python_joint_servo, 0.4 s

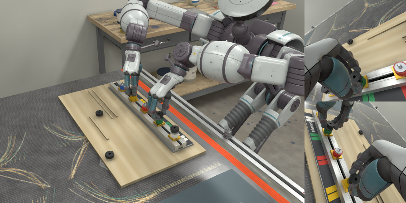R joints 148 54 -104 120 86 -51 27, 690 -96 95, 2 2 -100, 72 69 3, 23, tips 21 36 153, 34 79 155, 9 81 154. L joints 152 46 -107 126 66 -84 94, 690 124 92, 3 3 -100, -98 -22 -3, 24, tips 22 -36 153, 34 -80 155, 9 -81 154. Torso joints 268. Base. Camera 1296 1041 806, -45 -73 -52, -85 52 1
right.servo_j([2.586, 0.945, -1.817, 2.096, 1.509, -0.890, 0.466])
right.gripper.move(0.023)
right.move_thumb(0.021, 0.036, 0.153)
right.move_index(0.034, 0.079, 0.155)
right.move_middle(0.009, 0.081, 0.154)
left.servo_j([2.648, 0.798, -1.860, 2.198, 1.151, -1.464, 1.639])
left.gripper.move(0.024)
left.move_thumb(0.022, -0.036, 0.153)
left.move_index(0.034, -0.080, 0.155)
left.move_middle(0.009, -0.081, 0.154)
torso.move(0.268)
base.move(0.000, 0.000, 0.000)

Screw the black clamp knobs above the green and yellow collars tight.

right.servo_j([2.524, 0.861, -1.715, 2.198, 1.138, -1.306, 1.305])
right.gripper.move(0.008)
right.move_thumb(0.023, 0.052, 0.149)
right.move_index(0.033, 0.071, 0.153)
right.move_middle(0.009, 0.074, 0.152)
left.servo_j([2.596, 0.975, -1.816, 2.162, 1.307, -1.014, 0.826])
left.gripper.move(0.009)
left.move_thumb(0.023, -0.052, 0.148)
left.move_index(0.033, -0.072, 0.153)
left.move_middle(0.009, -0.074, 0.151)
